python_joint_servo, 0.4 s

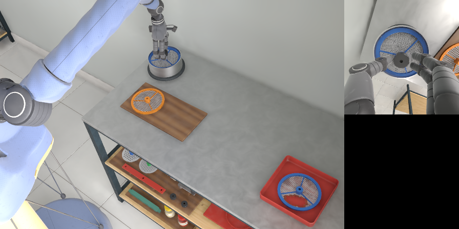R joints -52 147 23 97 -43 25 -40, 810 -404 113, 0 0 -100, -99 -12 0, 48, tips 0 -36 176, 15 34 178, -15 34 178. Torso joints 661. Base. Camera -594 -1149 1458, 58 31 -75, 35 -93 -12
arm.servo_j([-0.913, 2.568, 0.399, 1.701, -0.744, 0.438, -0.703])
arm.gripper.move(0.048)
arm.move_thumb(0.000, -0.036, 0.176)
arm.move_index(0.015, 0.034, 0.178)
arm.move_middle(-0.015, 0.034, 0.178)
torso.move(0.661)
base.move(0.000, 0.000, 0.000)

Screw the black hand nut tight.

arm.servo_j([-0.911, 2.567, 0.396, 1.704, -0.741, 0.435, -1.466])
arm.move_index(0.015, 0.035, 0.178)
